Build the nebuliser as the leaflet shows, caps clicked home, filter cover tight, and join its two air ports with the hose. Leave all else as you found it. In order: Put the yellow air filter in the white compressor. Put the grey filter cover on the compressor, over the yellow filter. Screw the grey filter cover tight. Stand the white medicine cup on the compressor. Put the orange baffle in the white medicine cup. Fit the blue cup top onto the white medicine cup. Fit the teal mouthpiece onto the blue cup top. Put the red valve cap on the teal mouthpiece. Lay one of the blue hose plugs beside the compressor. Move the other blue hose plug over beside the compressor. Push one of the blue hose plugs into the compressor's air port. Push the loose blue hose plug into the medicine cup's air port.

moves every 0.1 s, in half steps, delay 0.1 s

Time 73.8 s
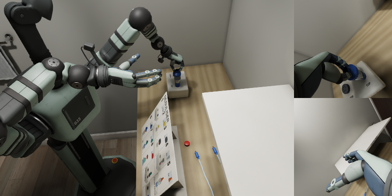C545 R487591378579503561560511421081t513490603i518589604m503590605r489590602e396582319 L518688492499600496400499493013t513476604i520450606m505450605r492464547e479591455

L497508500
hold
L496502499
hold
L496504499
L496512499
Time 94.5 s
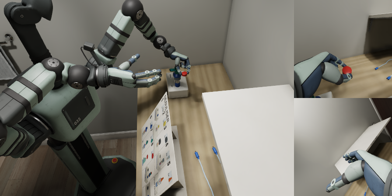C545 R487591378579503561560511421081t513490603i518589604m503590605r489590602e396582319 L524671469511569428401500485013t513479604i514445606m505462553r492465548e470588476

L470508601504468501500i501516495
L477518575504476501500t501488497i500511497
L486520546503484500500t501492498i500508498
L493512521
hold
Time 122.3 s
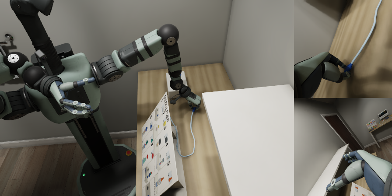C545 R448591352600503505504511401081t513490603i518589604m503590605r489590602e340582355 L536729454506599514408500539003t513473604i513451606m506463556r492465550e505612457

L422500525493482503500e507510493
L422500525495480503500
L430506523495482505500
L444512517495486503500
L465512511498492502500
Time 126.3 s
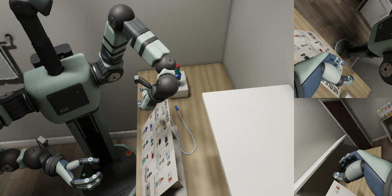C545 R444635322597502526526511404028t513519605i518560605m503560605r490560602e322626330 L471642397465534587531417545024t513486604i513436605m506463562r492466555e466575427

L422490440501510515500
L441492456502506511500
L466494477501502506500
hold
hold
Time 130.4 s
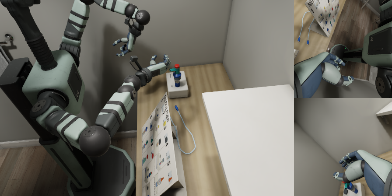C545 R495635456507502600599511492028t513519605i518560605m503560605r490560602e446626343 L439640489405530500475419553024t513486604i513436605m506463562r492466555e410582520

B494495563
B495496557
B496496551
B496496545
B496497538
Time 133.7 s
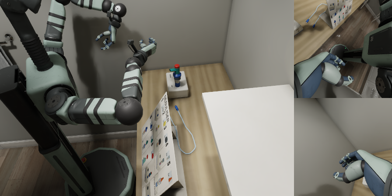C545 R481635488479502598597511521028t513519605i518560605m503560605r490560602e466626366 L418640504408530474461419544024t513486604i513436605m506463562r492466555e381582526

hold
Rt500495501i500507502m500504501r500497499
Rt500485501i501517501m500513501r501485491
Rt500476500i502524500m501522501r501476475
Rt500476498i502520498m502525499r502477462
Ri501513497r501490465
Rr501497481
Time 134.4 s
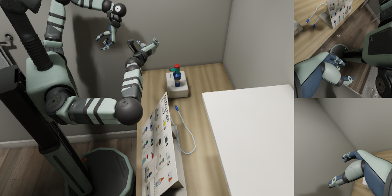C545 R481635488479502598597511521078t513494605i519585606m505584606r491533570e466626366 L418640504408530474461419544024t513486604i513436605m506463562r492466555e381582526

hold
Rr500500497
Rm500501500r500501497
Lt508496501i500493500m499501503
Lt531480496i501479498m499496521r500502510
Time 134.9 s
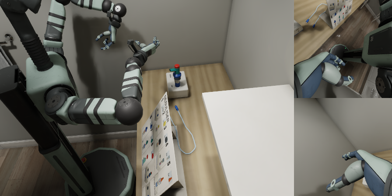C545 R481635488479502598597511521081t512490603i519587605m505590605r492534556e466626366 L418640504408530474461419544024t514486605i513434605m505463563r492466555e381582526

Lt543462484i505459488m497464542r498487535
Lt535448469i508455479m496425531r495447543
Lt507445462i507470483m497419504r494414516
Lt489459470i505487490m503446486r496427492
Lt491481486i503493493m503479487r499469488
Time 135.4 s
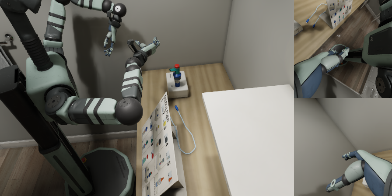C545 R481635488479502598597511521081t512490603i519587605m505590605r492534556e466626366 L418640504408530474461419544024t555420567i521384586m501382595r486391593e381582526

Lt494495498i501508506m503495496r500493495
Lt499507508i498548514m501530514r501515509
Lt495517515i496578493m501575504r503557510
Lt486525518i496567461m501584467r505582480
Lt482524515i498534455m501556451r505563453
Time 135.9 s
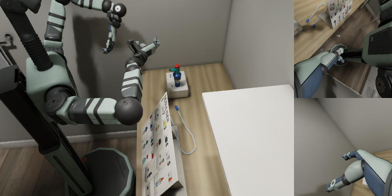C545 R481635488479502598597511521081t512490603i519588605m505590605r492534556e466626366 L418640504408530474461419544000t544430578i518459580m504450595r489442597e381582526

Lt484512506r503528455
Lr501503478
Lt497503501i500500498m500500494
Lm500499496r500499496
R498502495498500499500t500506501i500498500m500499500 L501500498501500498500t500503501
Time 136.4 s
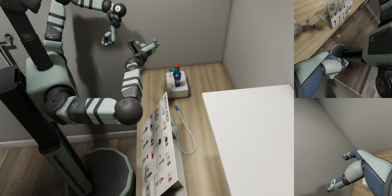C545 R481635488479502598597511521081t512490603i519588605m505590605r492534556e466626366 L418640504408530474461419544000t529443585i517465553m505467556r492469553e381582526

R502520468486504502500t500509502i500495501m500495500 L527512490502504486500
R508542435468508503500t500511501i501492500m500492500 L560526480505510471500
R514568423454508499500t500511500i501492499m500490500 L587536470509514458500
R517590431445506494500t500510500m500489500 L598542464509514451500
R517604450440502487500t500510500i500494499m500489500 L601548468503512451500
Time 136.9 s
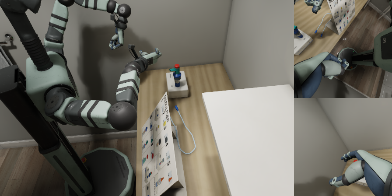C545 R484650474484531594598515512060t513505605i520576605m505578605r492534556e461622358 L435648499418555483444430544000t529445586i517465553m505466554r492468550e391581515

R515608467439500485500t500510500i500493500m500489500 L600554476496512452500
R516612481440498483500t500511500i500490500m500489500e516490545 L597562486487508452500
R516614485440496481500t500505500i500489500m500489500e522494561 L593566490478504452500
R517618483439494480500t500503500i500495500m500495500e524496575 L594570493474502452500
R517618482440494481500t500503500i500495500m500495500e524500586 L594568493474502452500
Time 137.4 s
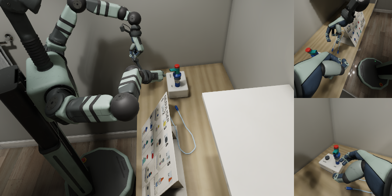C545 R489681466491577563599504509034t513516605i520563605m505562605r492534556e465619369 L462665494446581479425464555000t529445586i517465553m505466554r492468550e404591514

R521620479442494482500t500504499i500498500m500498499e522514585 L595566496475498453500
R523624475444492483500t501519495i499490498m500490497r500500498 L598562499478492452500
R524620476449490485500t500501500i500498500m500499500r500500499 L601556501481488451500
R522614477456492486500t501510498i499494499m500495499r500500499 L602546499488488450500
R517594483467494489500t500492502i500503501m500504502r500500501 L600520498503486451500
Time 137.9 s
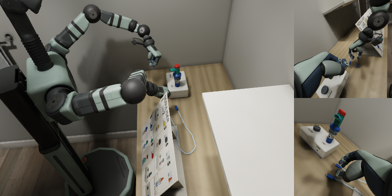C545 R495711460499597524599497516019t513526603i520557605m505557604r492534554e469623387 L487680493480591464416504555000t529445586i517465553m505466554r492468550e413606520

R508568493481496493500m500503501 L596492494520484452500
R502536496490498498500 L588478490529484456500
R498512495 L578478490530484463500
L555496495523488473500
L532514497514492484500
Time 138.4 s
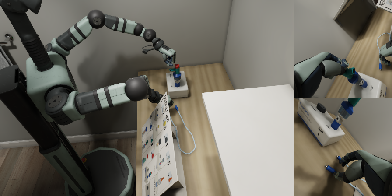C545 R497723457503599511598495519027t513520605i520559605m505560605r492534555e470630397 L513678491521596483416526548000t529445586i517465553m505466554r492468550e420610510

R498498504 L513518501506496492500
hold
hold
L496496498
hold
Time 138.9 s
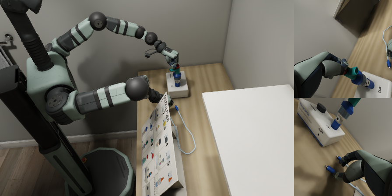C545 R497723458503599511598495519027t513520605i520559605m505560605r492534555e470630397 L515681492524596486416528547000t529445586i517465553m505466554r492468550e421612508

hold
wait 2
L496498500
R496496500 L494496499
hold
L496498500
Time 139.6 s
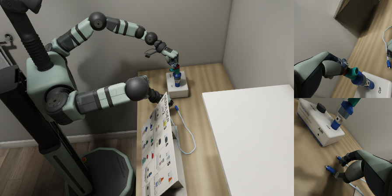C545 R497723458503599511598495519027t513520605i520559605m505560605r492534555e470630397 L515681491524596486416528547000t529445586i517465553m505466554r492468550e421611508

hold
hold
R496512500
R494524504500498500500
R494530504
R496526503501498498500e503526504
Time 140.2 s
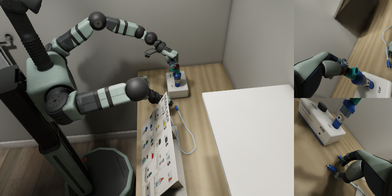C545 R496726458503599511598495520027t513520605i520559605m505560605r492534555e470633398 L515681492524596486416528547000t529445586i517465553m505466554r492468550e421611508

R499524502e502526501
R499520502
R497518501
R497514501
R497508501
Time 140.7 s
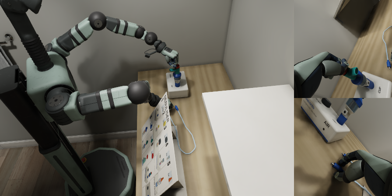C545 R496732459503599511598495521027t513520605i520559605m505560605r492534555e470637399 L515681492524596486416528547000t529445586i517465553m505466554r492468550e421611508

hold
R498504499
hold
Rt500502500i500498500m500498500
R498502499t500506500i500495500m500495500
R498500499500500500500m500495500
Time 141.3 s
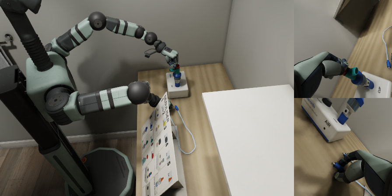C545 R496732459503599511598495521026t512519604i519558605m505559605r492534555e470637399 L515681492524596486416528547000t529445586i517465553m505466554r492468550e421612508

Ri500495500m500495500
Rt500505500i500495500m500495500
Rt500504500i500495500m500495500
Rt500505500i500494500m500494500
Rt500505500i500494500m500494500
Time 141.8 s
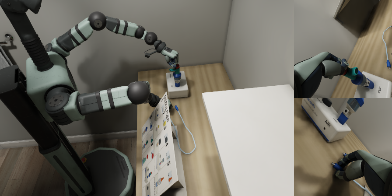C545 R496732459503599511598495521014t512525605i520551606m505552606r492534555e470637399 L515681492524596486416528547000t529445586i517465553m505466554r492468550e421611508

Rt500501500i500494500m500500499
Rt501506498i500498499m500497498
Rt501513495i499496497m500495497r500500498
Rt502519493i498493496m499492496
Ri498492496m499491496r500500497
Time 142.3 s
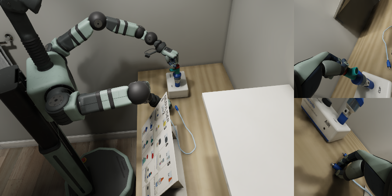C545 R496732459503599511598495521009t513527604i520548605m506550605r492534554e470637399 L515681492524596486416528547000t529445586i517465553m505466554r492468550e421611508

R497496501499500502500t501515495i498492497m499493497
R495474511500508509500t501512497i499493498m500494498r500500498
R492454527501516516500r500500498
R489460543499526526500t501513496r500500498
R486480553499532535500t501512496r500500498
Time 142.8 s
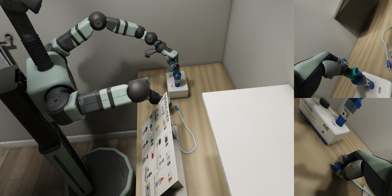C545 R496728461497599512599501515009t512527605i520548606m505549605r492534551e470635401 L515681491524596486416528547000t529445586i517465553m505466554r492468550e421611508

R484492559499534539500r500500498
R485494557500536538500t502512496r500501498
R483494550504538535500
R484496539507542532500
R484498525512544526500
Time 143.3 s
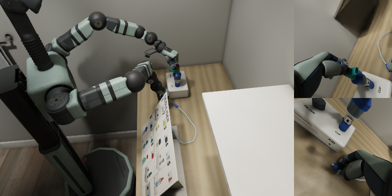C545 R491725476470594517593532485009t512527604i520548605m505550605r492535548e466637416 L515681492524596486416528547000t529445586i517465553m505466554r492468550e421611508

R486500516517546521500r500501499
R488500507518546517500
R488500507519548516500
R485502508517546515500
R484502510517546517500e504532482
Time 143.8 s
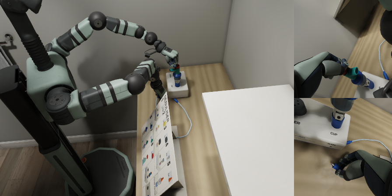C545 R488725482466582547570555454009t512527604i520548605m505550605r492536547e467643415 L515681492524596486416528547000t529445586i517465553m505466554r492468550e421611508

R484502510517546517500e503532479
R484502510518548517500
R484500510518548517500
R482502511518546517500
R483500512517546515500
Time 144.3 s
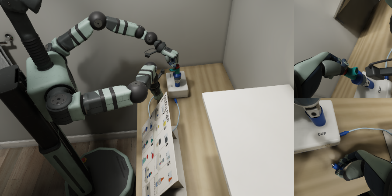C545 R485725485478569569541570442009t512527604i520548605m505550605r492536547e468649411 L515681492524596486416528547000t529445586i517465553m505466554r492468550e421611508

R483500512517546515500
R483500512518548517500
R483502512518546517500
R484502510516542514500
R485500508512534512500
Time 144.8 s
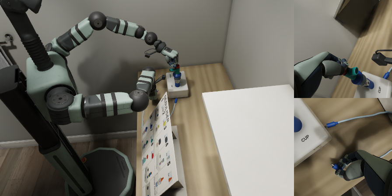C545 R481726490504554584501584446009t512527604i520548606m505550605r492536547e468657404 L515681492524596486416528547000t529445586i517465553m505466554r492468550e421611508

R490500507507520508500
hold
Rt503512496i498493497
R496498498500500500500
hold
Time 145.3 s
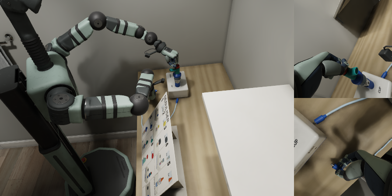C545 R480726491512551585491586450009t512527604i520548605m505550605r492536547e468659403 L515681492524596486416528547000t529445586i517465553m505466554r492468550e421611508

hold
hold
hold
hold
hold
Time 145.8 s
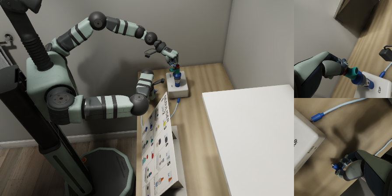C545 R480726491512551585491586450009t512527604i519548605m505549605r492536547e468659403 L515681492524596486416528547000t529445586i517465553m505466554r492468550e421611508

hold
hold
hold
hold
hold
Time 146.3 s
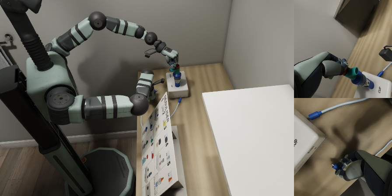C545 R480726491512551585491586450009t512527604i519548605m505549605r492536547e468659403 L515681492524596486416528547000t529445586i517465553m505466554r492468550e421611508

hold
hold
hold
hold
hold
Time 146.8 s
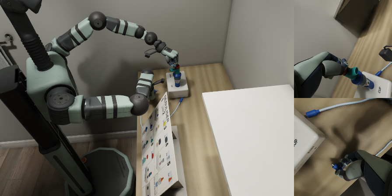C545 R480726491512551585491586450009t512527604i519548605m505549605r492536547e468659403 L515681492524596486416528547000t529445586i517465553m505466554r492468550e421611508

hold
hold
hold
hold
hold
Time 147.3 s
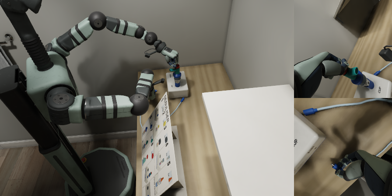C545 R480726491512551585491586450009t512527604i519548605m505549605r492536547e468659403 L515681492524596486416528547000t529445586i517465553m505466554r492468550e421611508

hold
hold
hold
hold
hold
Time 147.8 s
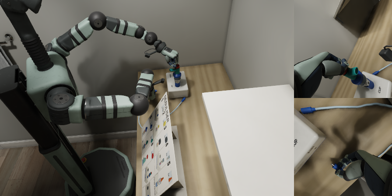C545 R480726491512551585491586450009t512527604i519548605m505549605r492536547e468659403 L515681492524596486416528547000t529445586i517465553m505466554r492468550e421611508

R508504497499502506500 L498506499
R518508495501504512500 L498514499
R524506496500504509500 L498520499
R528500497 L498522499
R529496500 L496522498
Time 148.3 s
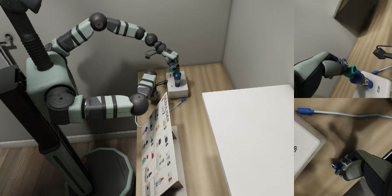C545 R484727490511552585485585450009t512527604i519548605m505549605r492536547e467658404 L515684492524596486416528547000t529445586i517465553m505466554r492468550e422614508

R527498499 L496522500
R524500500 L496528500501500503500
R522500501 L496532500
R517500501 L496536500
R511500501 L495538502
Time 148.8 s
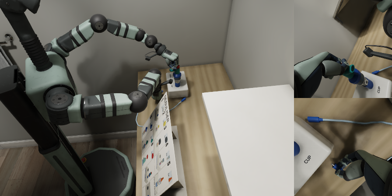C545 R491727490511552585485585450009t512527604i519548605m505549605r492536547e467657407 L516685491527595486417530547000t529445586i517465553m505466554r492468550e422615509

hold
hold
hold
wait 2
R504502502
hold
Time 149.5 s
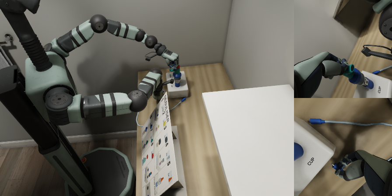C545 R492727490511552585485585450009t512527604i519548605m505549605r492536547e467657407 L516685492527595486417530547000t529445586i517465553m505466553r492468550e422615509

Lm499500500
hold
hold
R509502500501498503500 Lm500501501
R516502499500496504500
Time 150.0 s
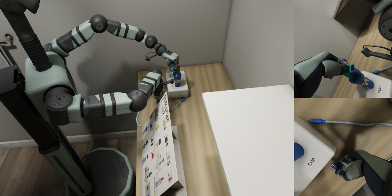C545 R492727490511552585485585450009t512527604i519548605m505549605r492536547e467657407 L516685492527595486417531547000t529445586i517465553m504466553r492468550e422615509

R516502499
R513500500
R511500501
R510500502
R511500501
